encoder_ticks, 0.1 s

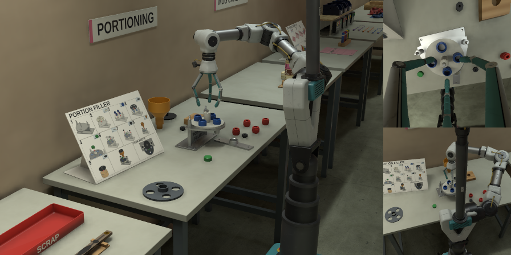R joints 120 36 -104 97 -69 89 8, 504 -84 195, -1 0 -100, -64 -77 0, 75, tips 0 -44 199, 38 22 200, -38 22 200. Torso joints 298. Base. Camera -579 1940 900, 47 -81 -34, -87 -50 0
3414,2457,866,3149,1258,3064,2138,75,0,-44,199,38,22,200,-38,22,200,298,0,0,2048

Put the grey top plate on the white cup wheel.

3413,2452,866,3146,1258,3065,2138,76,0,-44,199,38,22,200,-39,23,200,298,3,3,2067
